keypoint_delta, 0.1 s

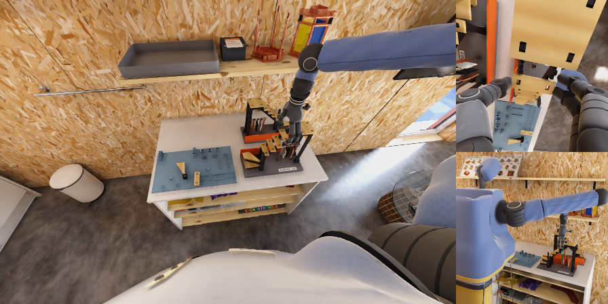R 288 591 585, 0 100 -3, 27 -2 -96, 83, tips 0 -50 177, 15 59 178, -15 52 179. Head -9 52. Camera 843, 0 79 62, 100 0 0

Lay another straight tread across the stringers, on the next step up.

R502502500503500486496500515t500513499i500500500m500482498 E500500
